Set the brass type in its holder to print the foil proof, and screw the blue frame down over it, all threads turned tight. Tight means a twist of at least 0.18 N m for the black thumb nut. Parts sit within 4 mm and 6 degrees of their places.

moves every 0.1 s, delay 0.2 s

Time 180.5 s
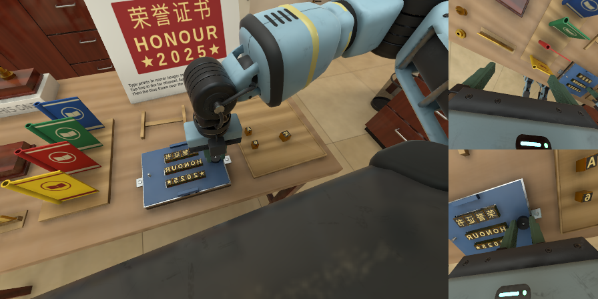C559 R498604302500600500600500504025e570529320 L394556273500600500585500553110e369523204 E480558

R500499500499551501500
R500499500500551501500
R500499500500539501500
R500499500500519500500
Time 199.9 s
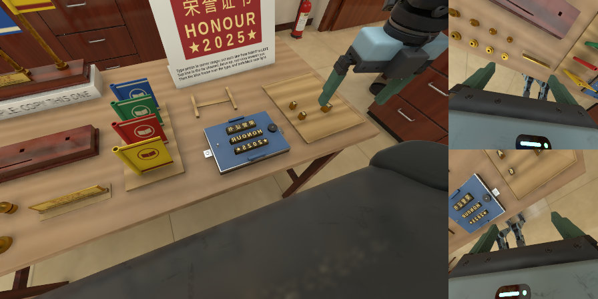C559 R570569315500600500600500502110e637534283 L394556274500600500585500553110e369523205 E480558

E591480
E613475
E620474
E609476
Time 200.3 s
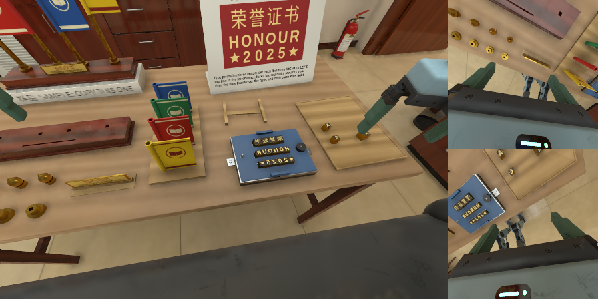C554 R594571288500600500595500470110e647535236 L414558306500600500597500522110e368525249 E499554

E581482
hold
hold
hold
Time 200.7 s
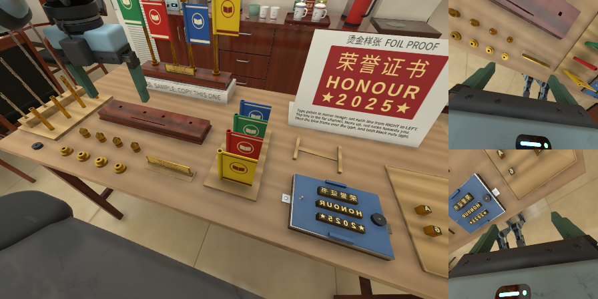C549 R610573247500600500575500434110e638537178 L451560335500600500598500482110e387526300 E522549

hold
hold
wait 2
L492503502500498500460
L482508504500495500460
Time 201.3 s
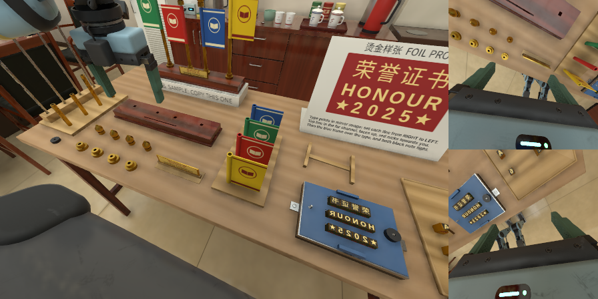C549 R610573246500600500575500434110e637537177 L453560335500600500598500481110e387527301 E523549

L467515507500492500460
L454520510500489500460
L447523511500486500460
L444525512500485500473
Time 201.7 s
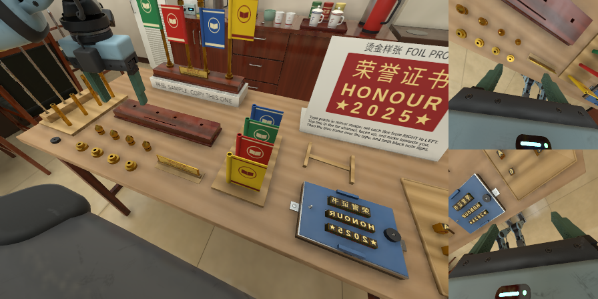C549 R610573246500600500575500434110e637537177 L439566338500600500600500493067e379533295 E523549

L443525512500485500500
L443525512500485500500
L443525512501485501500
L443525512501486501500
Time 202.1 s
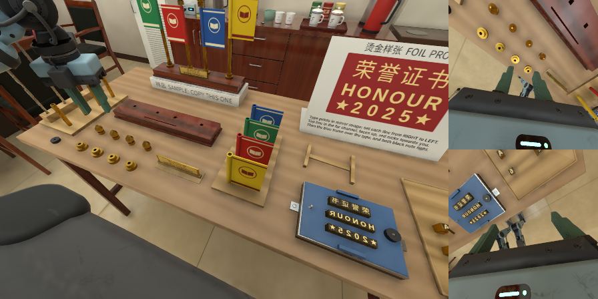C549 R610573246500600500575500434110e637537177 L414577343501600500599499516040e369542284 E523549

L443525512500486500500
L443525513500485500500
L443525513500485501500
L443525512500485501500
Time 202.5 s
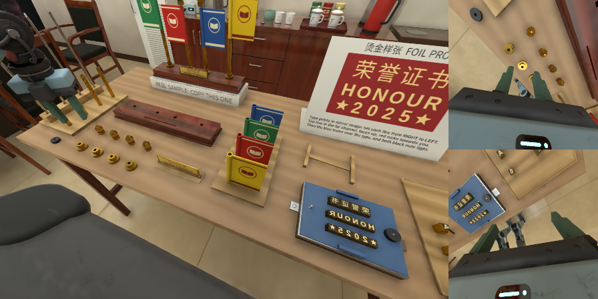C549 R610573246500600500575500434110e637537177 L389588348501600500593500537040e365546277 E523549

L445525512501486500500
L448524512501487500500
L460520510501489501500
L474517507501493501500
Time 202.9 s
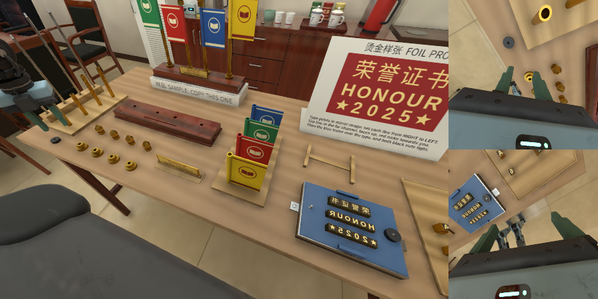C549 R610573246500600500575500434110e637537177 L362600354501600500581500558040e365547277 E523549

L487513504500497501500
L495509503500499500500
L499505502
L500502500
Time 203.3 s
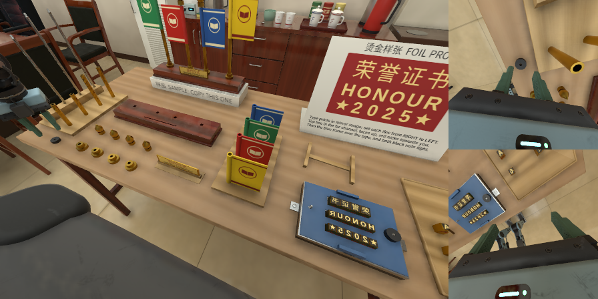C549 R610573246500600500575500434110e637537177 L356606355500600500578500562040e366547279 E523549

L501501500
hold
hold
hold
hold
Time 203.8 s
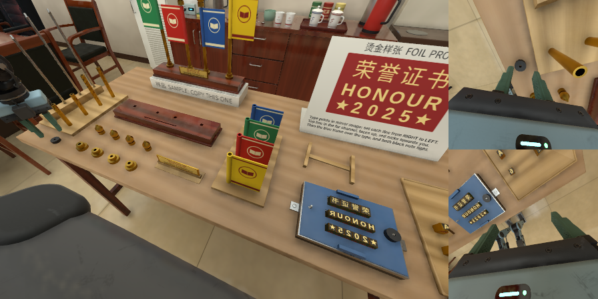C549 R610573246500600500575500434110e637537177 L356606355500600500578500562040e366547279 E523549

hold
hold
L501501500
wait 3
L497508498
L495516497
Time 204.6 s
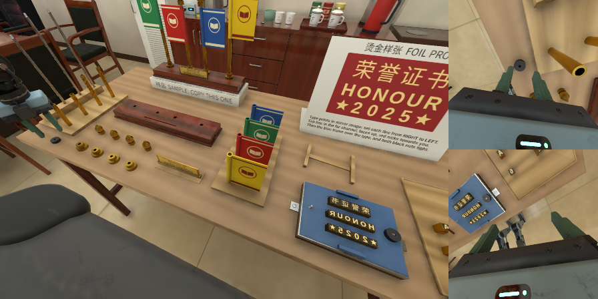C549 R610573246500600500575500434110e637537177 L356607355500600500578500562040e366547279 E523549

L496519497
L498518499
L499512500
L500506500500500500476
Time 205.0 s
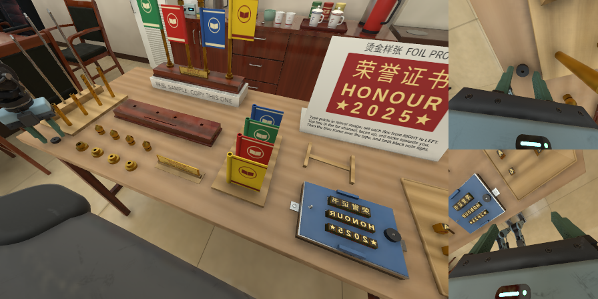C549 R610573246500600500575500434110e637537177 L355614354500600500578500562040e366548279 E523549

hold
hold
hold
L500500500
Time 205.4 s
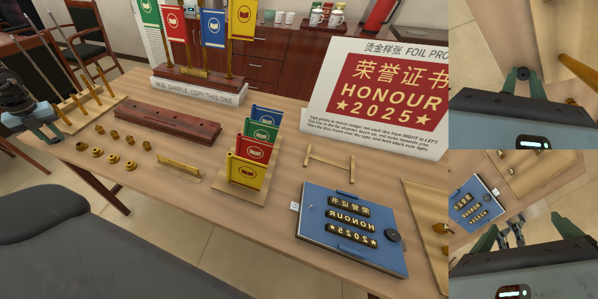C549 R610573246500600500575500434110e637537177 L355615354500600500578500562025e366548279 E523549

L500492500
L500482500
L500469500
L500460500
L503464499500499500500
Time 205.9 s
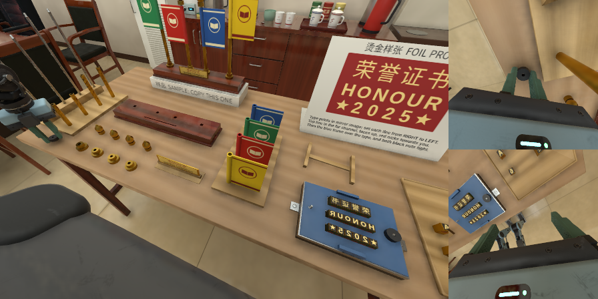C549 R610573246500600500575500434110e637537177 L355610354500600500578500562025e366548278 E523549

L509475497500497500500
L524484492500492500500
L541491487500487500500
L552495483500484500500
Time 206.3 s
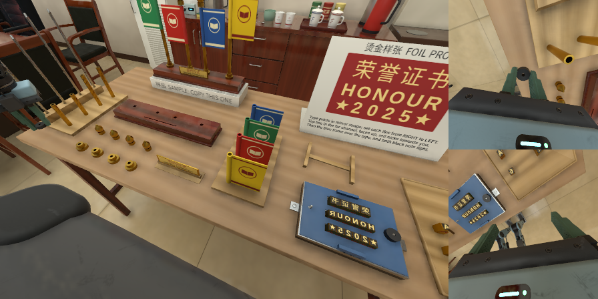C549 R610573246500600500575500434110e637537177 L360595352500600500574500567025e364547276 E523549

L558497481499481500500
L561498479499478499500
L561500477500474499500
L559500476500471499500e500502501
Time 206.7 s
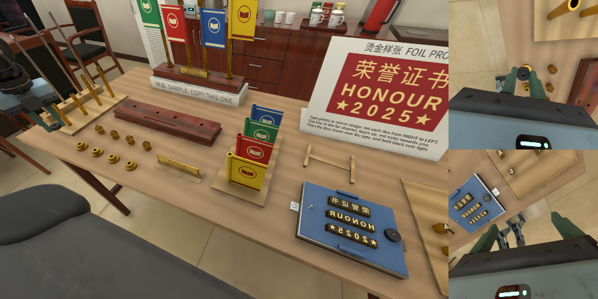C549 R610573246500600500575500434110e637537177 L384593344499600500553500585025e362547272 E523549

L559500475500470499500e503501506
L560501475499470499500e505499511
L560501475499469499500
L560501474500469499500
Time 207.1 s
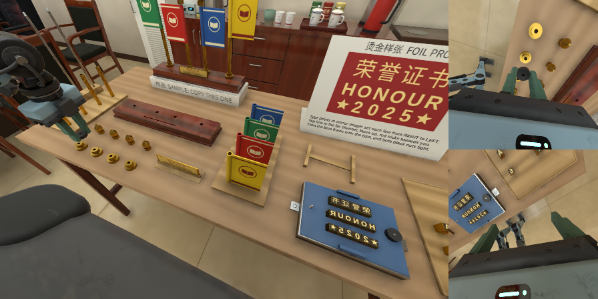C549 R610572246500600500575500434110e637537177 L407593335499600501516499599025e363546274 E523549

L560501474500469499500e514495527
Re499498499 L560501475500469499500e519491532
L560501475499469499500e525491537
L559500475499469499500e531491540
